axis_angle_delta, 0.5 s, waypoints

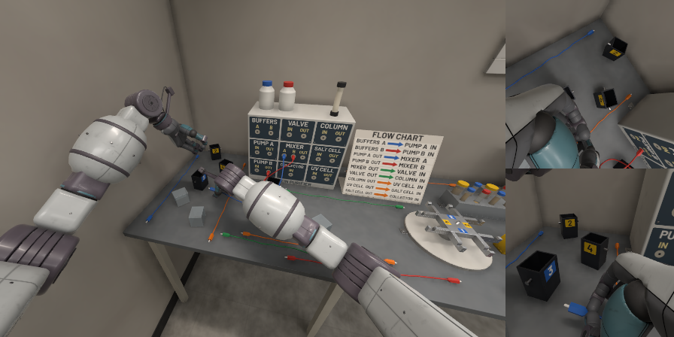R 852 109 843, 15 45 -88, 93 -36 -3, 0, tips 25 49 133, 28 65 134, 9 55 81. L 890 135 1056, -6 -88 -47, -50 -38 78, 7, tips 24 -39 134, 26 -78 135, 8 -55 92. Base. Camera 222 -6 1413, 81 -6 -58, -7 -100 0

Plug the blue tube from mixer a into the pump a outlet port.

right position: -0.1 -0.4 3.1; rotation: 0.38 0.11 -0.92 3.8; thumb: -0.1 0.4 -0.1; index: 0.0 -0.2 -0.1; middle: 0.0 0.0 0.5
left position: 0.0 0.0 0.0; gripper: 0.7; thumb: 0.0 0.0 0.0; index: 0.0 0.0 0.0; middle: 0.0 0.1 0.0
